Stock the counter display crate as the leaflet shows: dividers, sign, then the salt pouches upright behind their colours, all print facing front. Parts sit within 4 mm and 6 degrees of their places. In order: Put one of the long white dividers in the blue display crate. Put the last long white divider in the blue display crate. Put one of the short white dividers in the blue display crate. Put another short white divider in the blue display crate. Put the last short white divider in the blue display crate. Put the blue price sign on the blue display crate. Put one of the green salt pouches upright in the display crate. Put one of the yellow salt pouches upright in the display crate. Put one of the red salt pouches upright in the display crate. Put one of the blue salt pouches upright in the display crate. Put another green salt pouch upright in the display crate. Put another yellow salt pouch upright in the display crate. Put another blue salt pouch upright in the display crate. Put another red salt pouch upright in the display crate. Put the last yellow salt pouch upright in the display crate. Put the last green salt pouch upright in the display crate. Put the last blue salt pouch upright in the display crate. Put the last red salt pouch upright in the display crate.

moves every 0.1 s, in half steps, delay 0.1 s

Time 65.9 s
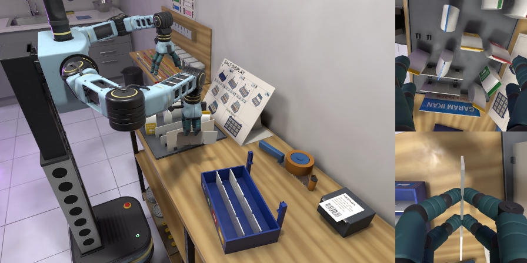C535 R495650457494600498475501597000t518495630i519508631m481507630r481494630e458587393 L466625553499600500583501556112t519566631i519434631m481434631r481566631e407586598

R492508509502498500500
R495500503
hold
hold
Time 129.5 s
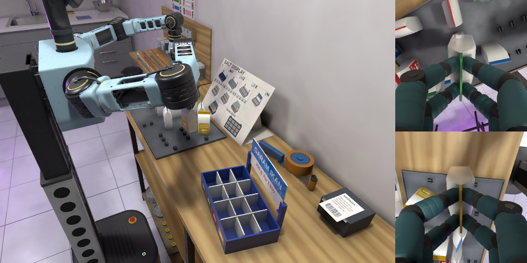C535 R494630476503600503413504450000t519493629i519506630m481506631r481493630e490575398 L477626556500600498503498400000t519506630i519494631m481494631r481506631e406586582

R553480447500542498500 L513492447498454500500
R543484458500534498500 L513492447498454500500
R528488471498524498500 L512494449498454500500
R513492484 L512494449498454500500
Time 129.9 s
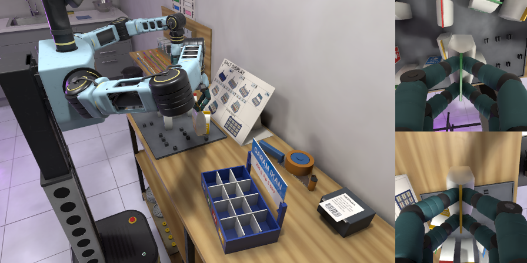C535 R504627467505600503404505474000t519493629i519506630m481506631r481493630e487575390 L481625546500600497534497406000t519506630i519494631m481494631r481506631e412585578

L512494449498454498500
Rt499520488m500466474r500534474 L512494449498454498500
R498498500500500498500 L512494449498454498500
L513494447498454500500
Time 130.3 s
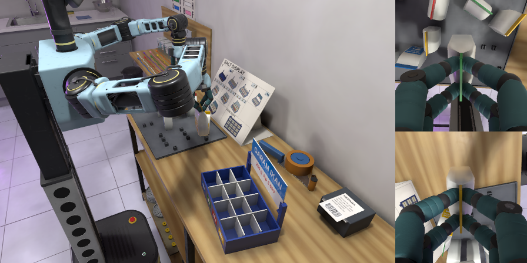C535 R505627466505600502403506476000t519493629i519506630m481506631r481493630e487575390 L484625537502600496559496419000t519506630i519494631m481494631r481506631e416585575

L513494447498454500500
L513494447498454500500
L512492449498454498500
L512492449500454498500
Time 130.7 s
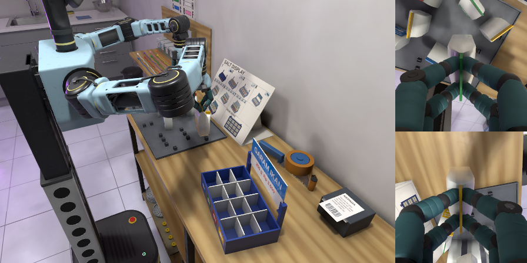C535 R505627466506600502403506476000t518493629i519506630m481506631r481493630e487575390 L487624529503600496577495436000t519506630i519494631m481494631r481506631e420584571

L512492449500452498500
L512494449498452498500
R496496499 L512494449498454498500
L513494447498454498500
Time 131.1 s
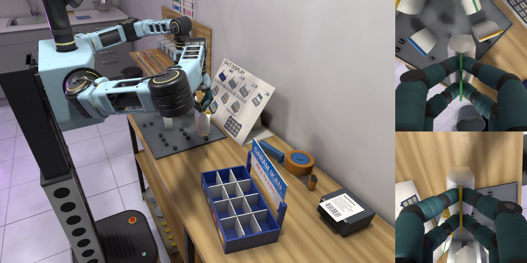C535 R505627466506600502403506476000t518493629i519506630m481506631r481493630e487575390 L490623520505600497592495461000t519506630i519494631m481494631r481506631e425583566

L513494447498454498500
L513494447498454498500
L512492449500454498500
L512492449500454498500
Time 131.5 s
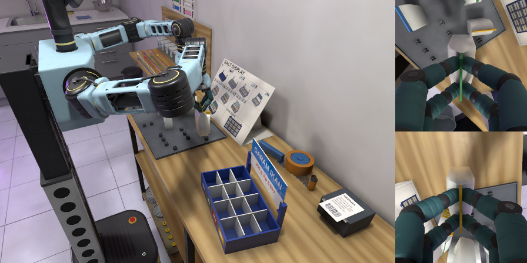C535 R505627466506600502403506476000t518493629i519506630m481506631r481493630e487575390 L493623511506600498599494488000t519506630i519494631m481494631r481506631e429582560

L510494451500454498500
L509504455498460498500
L507514463498466498500
L505522475498478498500
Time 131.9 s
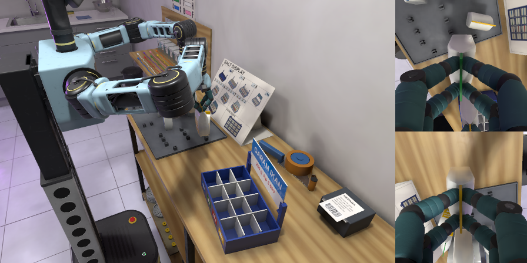C535 R505627466506600502403506476000t518493629i519506630m481506631r481493630e487575390 L496623502507600501598493517000t519506630i519494631m481494631r481506631e434581551

L501522486500486498500
L497516495
L496506499500498500500
hold
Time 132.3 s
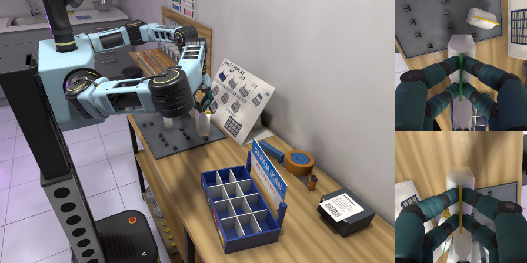C535 R505627466506600502403506476000t518493629i519506630m481506631r481493630e487575390 L496627500507600501597493523000t519506630i519494631m481494631r481506631e435582550

L496496501
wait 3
R495496503 L495498503
R493496507 L493498505
hold
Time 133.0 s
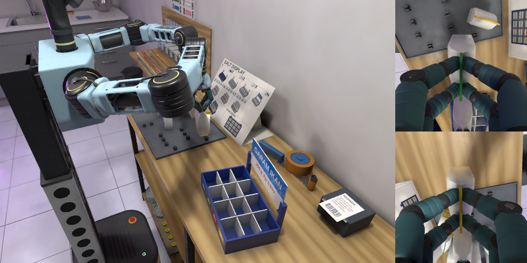C535 R505627466506600502403506476000t518493629i519506630m481506631r481493630e487575390 L496627500507600501597493523000t519506630i519494631m481494631r481506631e435582550

hold
Rt500520489m500466473
L496496501
hold
Lt500480488i500535473m500535473r500465473
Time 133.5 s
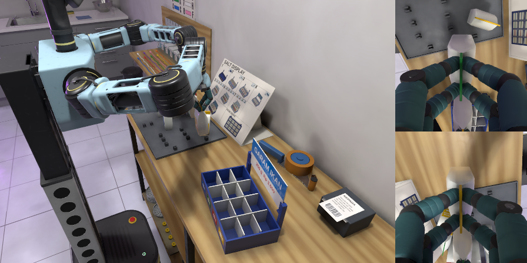C535 R505627467506600502403506476000t519493630i519506630m481506630r481493630e487574390 L496627500507600501597493523000t519506630i519494631m481494631r481506631e435582551

B500496500
B500489500
B500480500
B500472500
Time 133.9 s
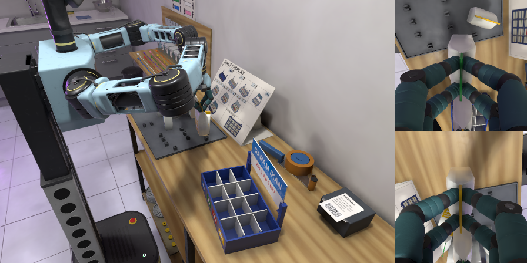C535 R506627464506600502403506476000t519493630i519506630m481506630r481493630e489574387 L497627498507600500597493523000t519506630i519494631m481494631r481506631e437582547

B500464500
B500458500
B500452500
B500447500
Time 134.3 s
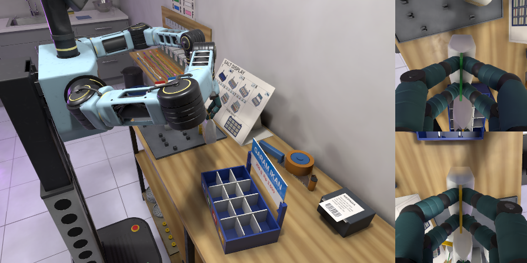C535 R514627448506600502403506476000t519493630i519506630m481506630r481493630e496574371 L505627482507600501597493523000t519506630i519494631m481494631r481506631e444582532

B500442500
B500439500
B500437500
B500437500
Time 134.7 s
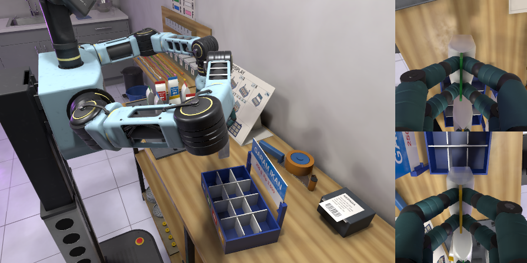C535 R524627429506600502403506476000t519493630i519506630m481506630r481493630e505574355 L515627462507600501597493523000t519506630i519494631m481494631r481506631e452582515

B499437501
B499438501
B500440500
B500444500
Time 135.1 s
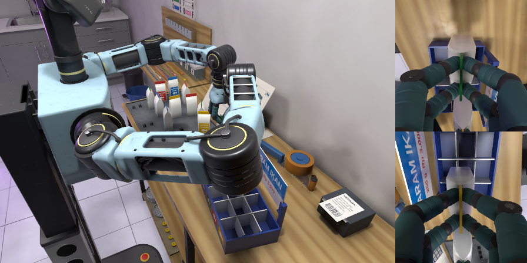C535 R536627402506600502403506476000t519493630i519506630m481506630r481493630e519574326 L527627436507600501597493523000t519506630i519494631m481494631r481506631e466582486

B500448500
B500454500
Ri499467475m499466473r499534473 B500461500
B500468500
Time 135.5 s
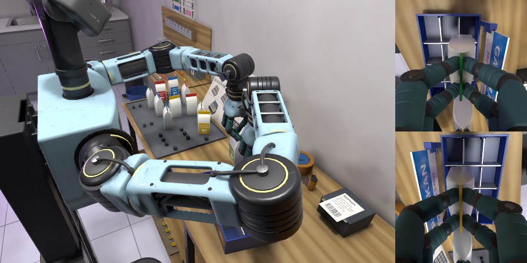C535 R544627386506600502403506476000t519493630i519506630m481506630r481493630e526574312 L535627420507600501597493523000t519506630i519494631m481494631r481506631e473582472

B500475500
B500483500
B500492500
hold
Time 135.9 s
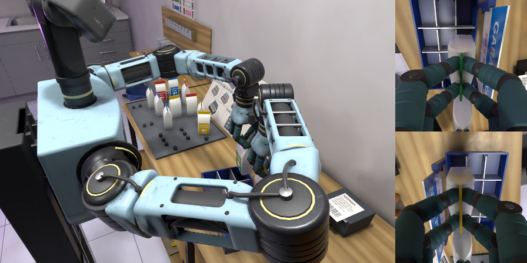C535 R548627377506600502403506476000t519493630i519506630m481506630r481493630e531574302 L539627411507600501597493523000t519506630i519494631m481494631r481506631e478582462

hold
hold
hold
hold
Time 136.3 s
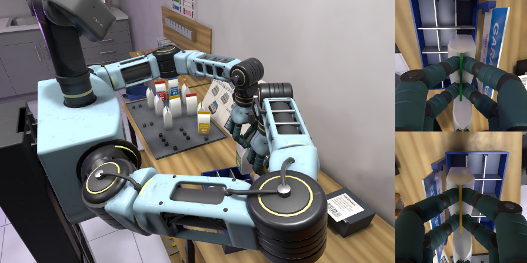C535 R548627378506600502403506476000t519493630i519506630m481506630r481493630e531574301 L539627412507600501597493523000t519506630i519494631m481494631r481506631e478582461

R505510495 L507510497
R513528498 L515528499
R516562499500502500500 L518562500500498500500
R517588497 L518588500
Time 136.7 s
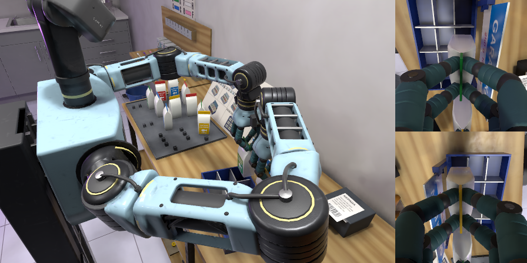C535 R550632377506600502403506476000t519493630i519506630m481506630r481493630e531576301 L542632411507600501597493523000t519506630i519494631m481494631r481506631e479584460

R511590496 L511588498
R503572496 L502572498
R496540499 L496540499
L494516501
